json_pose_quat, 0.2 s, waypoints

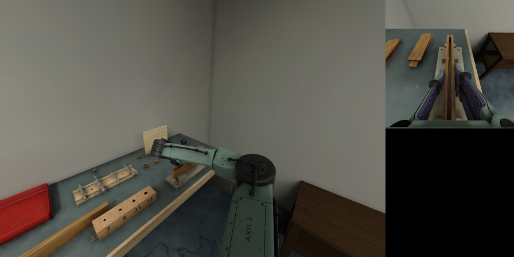R 874 66 931, 62 -48 -62, -61 -79 0, 19. Base. Camera 249 8 1370, 93 8 -37, 8 -100 0
{"arm": {"position": [0.874, 0.066, 0.931], "rotation": [0.139, 0.853, -0.291, 0.411], "gripper": 0.019}, "base": [0.000, 0.000, 0.000]}

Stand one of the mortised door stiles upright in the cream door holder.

{"arm": {"position": [0.873, 0.066, 0.917], "rotation": [0.138, 0.853, -0.291, 0.410], "gripper": 0.000}}
